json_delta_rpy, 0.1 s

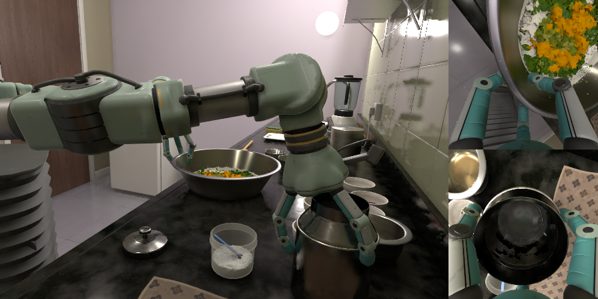R 661 -571 105, 27 -15 -95, -84 -52 -16, 124, tips 0 -82 147, 59 34 146, -53 30 147. L 618 30 68, 24 -24 -94, 66 -66 34, 25, tips 0 17 147, 19 -11 146, -19 -11 146. Camera 329 -873 341, 42 87 -24, 90 -43 4

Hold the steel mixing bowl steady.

{"right": {"grip": 0.85, "middle": {"middle_x": 2.1, "middle_y": -1.2, "middle_z": 0.0}}, "left": {"grip": 0.11, "thumb": {"thumb_x": 0.0, "thumb_y": -1.6, "thumb_z": 0.0}, "index": {"index_x": -1.2, "index_y": 0.8, "index_z": 0.0}, "middle": {"middle_x": 1.2, "middle_y": 0.8, "middle_z": 0.0}}}
